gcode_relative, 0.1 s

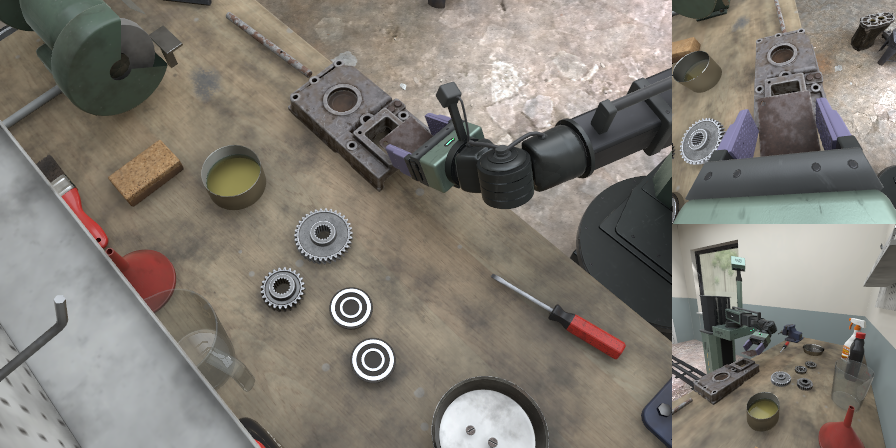R 590 -343 99, 0 -89 -46, -100 0 0, 72. Camera 997 36 919, -24 -39 -89, -74 66 -9

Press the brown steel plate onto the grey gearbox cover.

G91 G1 X0.0 Y0.0 Z0.0 A0.0 B0.0 C0.0 S62.3
